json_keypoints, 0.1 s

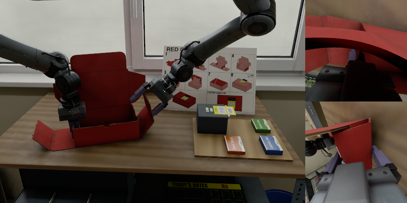R 346 -141 98, -5 76 -65, 4 -64 -76, 94. L 331 119 16, 0 -1 -100, 7 -100 1, 7. Base. Camera -638 -25 561, 90 -15 -41, -16 -99 -1
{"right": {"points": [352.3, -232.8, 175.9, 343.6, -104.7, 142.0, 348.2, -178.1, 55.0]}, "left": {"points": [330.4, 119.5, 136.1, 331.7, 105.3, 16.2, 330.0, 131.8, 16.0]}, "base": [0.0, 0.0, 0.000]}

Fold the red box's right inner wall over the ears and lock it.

{"right": {"points": [351.4, -227.6, 177.9, 342.7, -96.6, 158.7, 347.1, -159.3, 64.1]}, "left": {"points": [329.1, 121.7, 129.0, 330.1, 111.5, 9.1, 328.7, 131.4, 9.0]}}
